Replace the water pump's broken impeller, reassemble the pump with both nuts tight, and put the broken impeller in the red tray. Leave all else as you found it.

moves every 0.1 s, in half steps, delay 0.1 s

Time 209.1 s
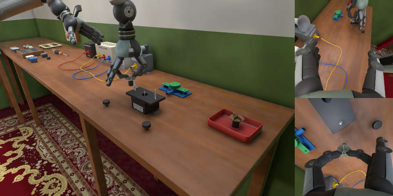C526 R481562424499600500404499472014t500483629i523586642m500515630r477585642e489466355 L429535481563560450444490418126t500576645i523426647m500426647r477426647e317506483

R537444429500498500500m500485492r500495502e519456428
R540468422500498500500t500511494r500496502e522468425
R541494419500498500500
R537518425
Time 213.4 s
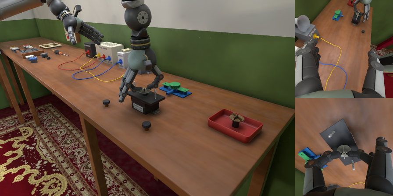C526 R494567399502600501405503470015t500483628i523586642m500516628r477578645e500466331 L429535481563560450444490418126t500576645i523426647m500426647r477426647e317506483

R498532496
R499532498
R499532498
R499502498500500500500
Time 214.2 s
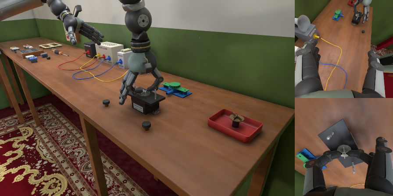C526 R494569399502600501405502470014t500484629i523586642m500516629r477578645e501467331 L429535481563560450444490418126t500576645i523426647m500426647r477426647e317506483

hold
R499504498t500508496m500487495
Rt500503499m500495499
R499504498t500499500m500501500
R499500498
R499480498t500499500
R499456498t500498500m500501500
R498440496t500496500m500503500
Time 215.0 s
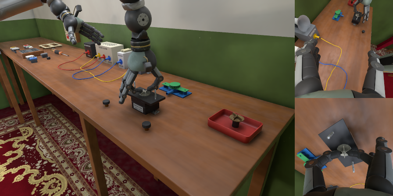C526 R494567399502600501405502470016t500483629i523586642m500516629r477578645e500466331 L429536481563560450444490418126t500576645i523426647m500426647r477426647e317506483

R498442496t500495500i500508494m500504501r500512494
R498464496i500509494r500516491
Ri500510493r500518488
Ri500510492r500513490
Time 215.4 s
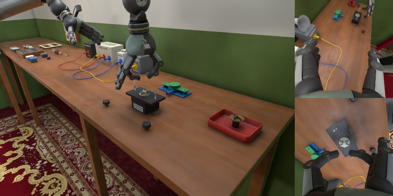C526 R494556399502600501405503470023t500479629i523591638m500520630r477587641e499460328 L429535481563560450444490418126t500576645i523426647m500426647r477426647e317506483

Ri500506495m500501500r500509493
Rr500506496
Rt500494506m500507506
Rt500479515i500503497m500523515r500501499
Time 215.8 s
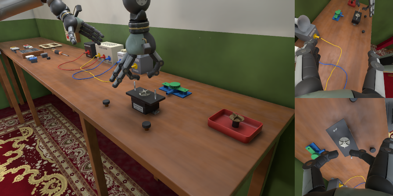C526 R494556399502600501405502470025t500478629i523599633m500521630r477601630e499460328 L429535481563560450444490418126t500576645i523426647m500426647r477426647e317506483

Rt500459517i500503497m500541517
Rt500457510i500504496m500545509r500502498
Rt500468503i500504496
Rt500480498m500515498
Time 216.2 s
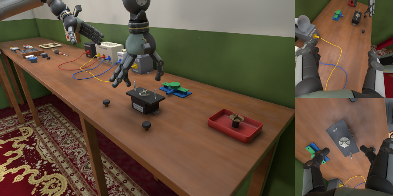C526 R494556399502600501405502470097t500444647i523599632m500559649r477601631e499460328 L429535481563560450444490418126t500576645i523426647m500426647r477426647e317506483

hold
hold
R514498513501498502500t500501500i500504497m500498500r500502498
R531494530503496503500t500506500m500494500
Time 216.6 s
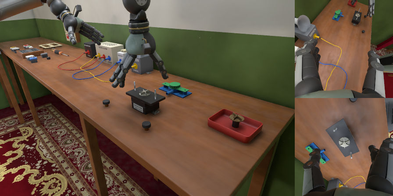C526 R494556399502600501405502470126t500425645i523599632m500574647r477601631e499460328 L429535481563560450444490418126t500576645i523426647m500426647r477426647e317506483

R546494546506494504500t500509500m500491500
R557494556507492506500t500510500m500490500e489504540
R562498563507490506500t500510499m500490499e485508550
R563504564509490505500t500508499m500490499e483516557
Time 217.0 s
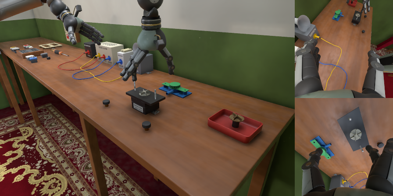C526 R504554409498600504406500466113t500433646i523602629m500564647r477600632e497461334 L429535481563560450444490418126t500576645i523426647m500426647r477426647e317506483

R563514564509490505500t500506500m500490500
R561522561511490504500t500506500m500490500
R554538553510492502500t500506500m500489501
R545548544508494503500t500508499m500488500
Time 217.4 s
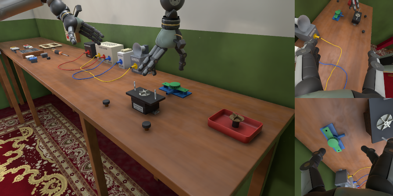C526 R517557424493599510409498459093t500441645i523603629m500552646r477600632e494467348 L429535481563560450444490418126t500576645i523426647m500426647r477426647e317506483

R526546526507494501500t500508500m500495500
R510538509504496500500t500508500m500496500
R504520498t500508500m500497500
R501508497502500499500t500509500
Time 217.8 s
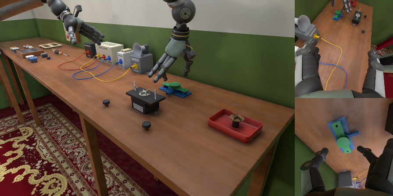C526 R524566431491599514411498454076t500449645i523603629m500543647r477600632e492476356 L429535481563560450444490418126t500576645i523426647m500426647r477426647e317506483

Rt500499500i500499500m500495500
Rt500504500i500497503m500486499r500500499
Rt500499500i500501499m500499500r500503497
R498502496t500504500i500501499m500503500r500503497
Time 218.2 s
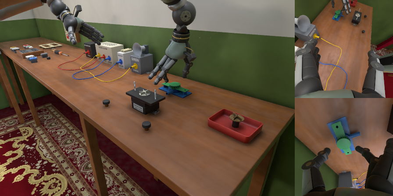C526 R524567431491599514411498454065t500454645i523601630m500536647r477599632e492477356 L429535481563560450444490418126t500576645i523426647m500426647r477426647e317506483

R498516496r500503498
R498530496i500503498
R498538496t500502500r500504496
R500538496i500503497m500498500r500503497
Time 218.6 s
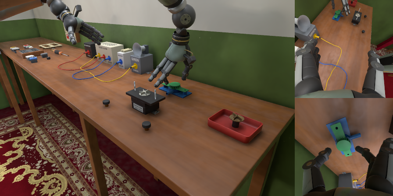C526 R524570431491599515411498454064t500457645i523600632m500539647r477600632e492479356 L429535481563560450444490418126t500576645i523426647m500426647r477426647e317506483

R500534496t500504500i500501499m500494500r500502498
R498530496t500508500m500491500
R497518499t500510500m500495500
Rt500510500m500495500
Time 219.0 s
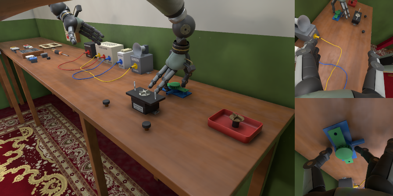C526 R524578431491599515411498454056t500460645i523603629m500534647r477602629e493483357 L429535481563560450444490418126t500576645i523426647m500426647r477426647e317506483

Rt500505500m500495500
Rt500502499i500499501m500494499
Rt500505498i500495504m500488497r500496504
Rt500507498i500494505m500487497r500494505
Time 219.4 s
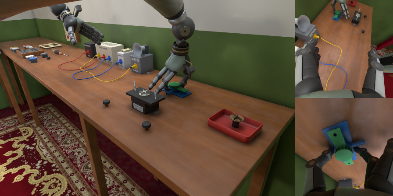C526 R524578431491599515411498454048t500466645i523602629m500532647r477602629e493484357 L429535481563560450444490418126t500576645i523426647m500426647r477426647e317506483

Rt500510498i500494505m500486497r500494505
Ri500494505m500485497r500494505
R498496496t500511498i500494505m500484497r500494505
R498480496t500512498i500493505m500483496r500493505
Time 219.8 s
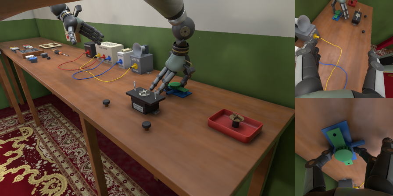C526 R524578431491599515411498454046t500466645i523595635m500530646r477596635e493484357 L429535481563560450444490418126t500576645i523426647m500426647r477426647e317506483

R497458493t500513497m500482495r500497502
R486436482t500514497m500480494r500498501
R473422468t500515497i500496502m500479494r500496502
R455428447i500495503r500495503
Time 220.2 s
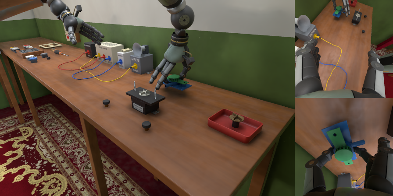C526 R522568429491599515411499454046t500467645i523589640m500530647r477590639e494478353 L429536481563560450444490418126t500576645i523426647m500426647r477426647e317506483

R440440432t500514497i500495503r500494504e525442411
R432456425i500495503r500494503e521454408
R431470421501500502500e518470411
R428482420e515482415
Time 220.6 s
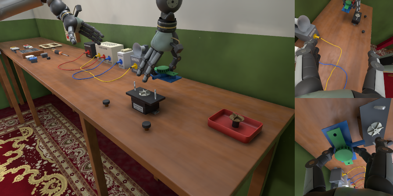C526 R509555414492598515411499455045t500467645i523583643m500530647r477583643e499466334 L429535481563560450444490418126t500576645i523426647m500426647r477426647e317506483

R432492423r500497501e512490427
R445502439r500496502e508498448
R462506458e504500468
R482506477
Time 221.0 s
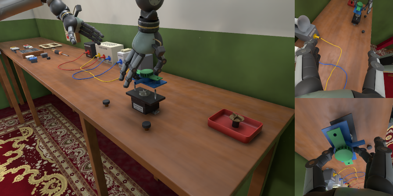C526 R496554400491598516411499455045t500467645i523582644m500530647r477579645e502463317 L429535481563560450444490418126t500576645i523426647m500426647r477426647e317505483

hold
R499502498
hold
R499502498500498500500
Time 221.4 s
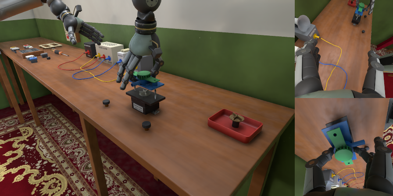C526 R494554398491598515411499454045t500467645i523582644m500530647r477578645e502463315 L429535481563560450444490418126t500576645i523426647m500426647r477426647e317506483

R499506498500496500500
R499510498500496500500
R499512498
R499510498500498500500
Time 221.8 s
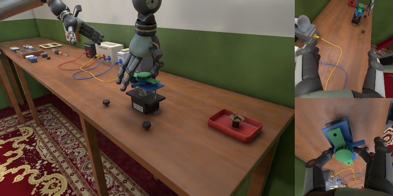C526 R494556399490598515412498452045t500467645i523582644m500530647r477578645e502464316 L429535481563560450444490418126t500576645i523426647m500426647r477426647e317506483

R498510496
R498512496
R498512496
R499512498
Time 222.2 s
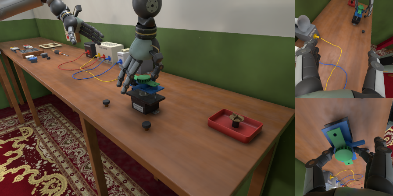C526 R494558398490598515412498452045t500467645i523582644m500530647r477578645e503465316 L429535481563560450444490418126t500576645i523426647m500426647r477426647e317506483

R499512498
R499512498
R499510498
R501510497
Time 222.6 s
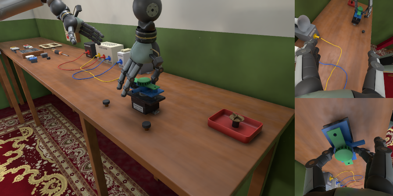C526 R494560399490598515412498452045t500467645i523582644m500530647r477578645e503466317 L429535481563560450444490418126t500576645i523426647m500426647r477426647e317506483

R500512496
R498512496
R498512496
R499512498
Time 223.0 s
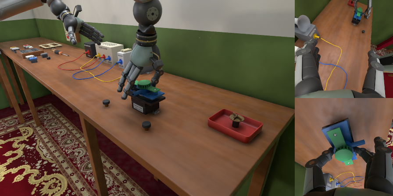C526 R494562398490598515412498452045t500467645i523582644m500530647r477578645e504467317 L429535481563560450444490418126t500576645i523426647m500426647r477426647e317506483

R499512498
R499512498
R499510498
R501510497
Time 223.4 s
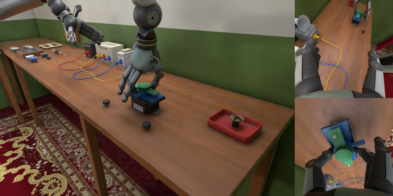C526 R494565399490598515412498452045t500467645i523582644m500530647r477578645e504469317 L429535481563560450444490418126t500576645i523426647m500426647r477426647e317506483

R500512496
R499500498
hold
R499502498
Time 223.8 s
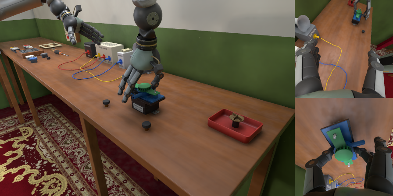C526 R494565399490598514412498452045t500467645i523582644m500530646r477578645e504469318 L429536481563560450444490418126t500576645i523426647m500426647r477426647e317506483

hold
hold
hold
R500500496t500510498m500485496
Rt500503499m500496499
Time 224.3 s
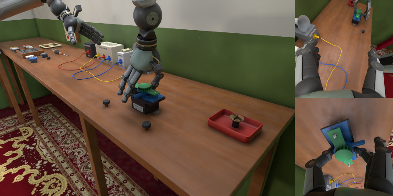C526 R494565399490598515412498452045t500467645i523582644m500530646r477578645e504469318 L429535481563560450444490418126t500576645i523426647m500426647r477426647e317506483

Rt500499500m500501500
R499500498
Rt500499500
R499496498t500499500m500501500
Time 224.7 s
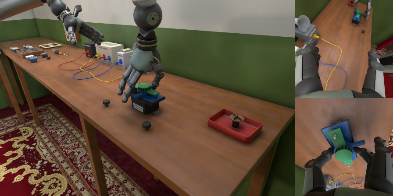C526 R494565398490598515412498452049t500465645i523582644m500532647r477578645e504469317 L429535481563560450444490418126t500576645i523426647m500426647r477426647e317506483

R499480498t500497500m500503500
R498462494t500502500i500521485m500497500r500525484
R498456486500496496500t500508499i500517488m500488498r500522487
R499462472498490490500t500513498i500507495m500481496r500510493
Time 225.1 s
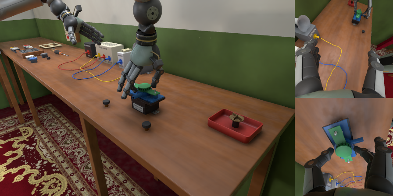C526 R494561398490598515412498452051t500464645i523586642m500533647r477583643e503467316 L429535481563560450444490418126t500576645i523426647m500426647r477426647e317506483

R500474450495484485500t500501500i500507494m500500501r500508493
R501484432492478482500t500501501i500506495m500503502
R501490421488474483500t500502501m500504502
R500494419485474485500t500505499i500501499m500492498r500501499e487472471
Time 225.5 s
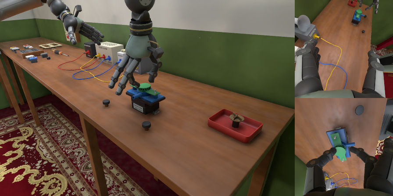C526 R494554391498599512417505444034t500471644i523598633m500523646r477598633e502461310 L429536481563560450444490418126t500576645i523426647m500426647r477426647e317506483

R501498421482474488500t500501500i500501499m500499500r500501499e488474477
R501500428480476494500t500501500m500499500e491482484
R501502443484482498500m500503501e492486492
R499504463487482501500e487476501
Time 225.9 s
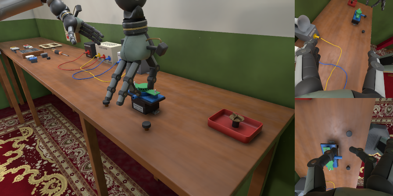C526 R495553371507600499433504426031t500473645i523602630m500522646r477602629e499456303 L429535481563560450444490418126t500576645i523426647m500426647r477426647e317506483

R499504478489454500500e484470509
R499502492493422503500m500501500e486478508
R499502498493406505500
R499502498492402506500
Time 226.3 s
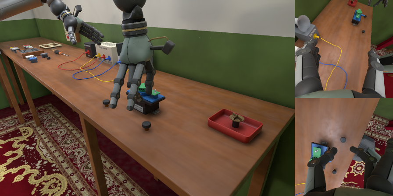C526 R495553367507600494462497407033t500473645i523602629m500524647r477602629e497452303 L429535481563560450444490418126t500576645i523426647m500426647r477426647e317506483

R499502498492402506500
R499502498493404505500
R499500498493406505500
R499504498493412505500
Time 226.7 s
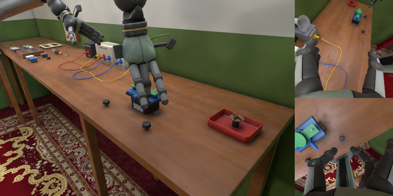C526 R495553367507600493535491407033t500473645i523602629m500524646r477603629e496450304 L429535481563560450444490418126t500576645i523426647m500426647r477426647e317506483

R499520498497446503500
R501536497500482500500
R500552496
R499560498500500500500
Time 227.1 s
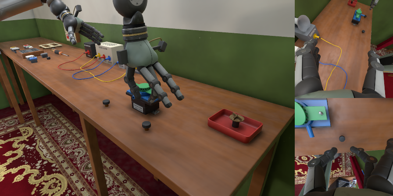C526 R495556367507600494571491430033t500473645i523602629m500524646r477603629e497452305 L429535481563560450444490418126t500576645i523426647m500426647r477426647e317506483

R499550498
R499536498
R499518498e510518502
Re506510498
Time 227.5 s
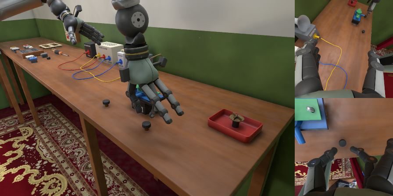C526 R495567367507600493571490430033t500473645i523602629m500524646r477603629e500458309 L429535481563560450444490418126t500576645i523426647m500426647r477426647e317506483

hold
hold
R502522499
R504542498t500501500m500498500
